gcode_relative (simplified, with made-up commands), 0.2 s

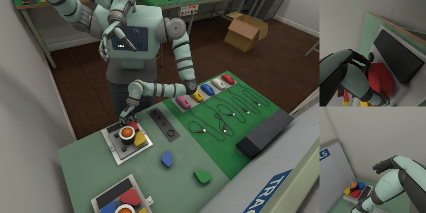R 380 2 460, 68 51 -53, 60 -80 0, 81, tips 13 -10 103, 18 89 104, 3 90 105. L 405 3 51, 43 27 -86, -57 82 -3, 44, tips 9 1 104, 14 -74 105, 6 -38 53. Base. Camera 824 80 742, -62 11 -78, 5 99 9

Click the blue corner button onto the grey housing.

T2 G91 G1 X-0.9 Y0.1 Z13.5 A0.0 B0.0 C0.0 S57.8
T2 M100 (thumb) 2.1 6.9 -1.0
T2 M100 (index) -1.1 -9.3 -0.9
T2 M100 (middle) 0.0 1.0 5.1
